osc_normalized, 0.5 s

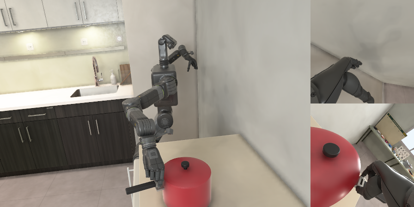R -59 -870 118, -6 -3 -100, 35 -94 1, 15, tips 15 25 124, 15 65 125, 7 45 63, -10 43 56, -22 42 51. L 244 548 272, 1 0 -100, -76 -65 0, 96, tips 15 12 123, 21 -106 124, 4 -106 125, -13 -107 122, -28 -104 102. Base. Camera 11 -1647 721, -6 94 -33, 100 4 -9

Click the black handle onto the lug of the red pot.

[-0.001, -0.002, -0.077, 0.002, -0.004, 0.000, 0.99, 0.000, 0.000, 0.000, 0.000, 0.000, 0.000, 0.000, 0.000, 0.000, 0.000, 0.000, 0.000, 0.000, 0.000, 0.000, 0.000, 0.000, 0.000, 0.000, 0.000, 0.000, -1.00, 0.000, 0.000, 0.000, 0.000, 0.000, 0.000, 0.000, 0.000, 0.000, 0.000, 0.000, 0.000, 0.000, 0.000, 0.000, 0.000, 0.000, 0.000]
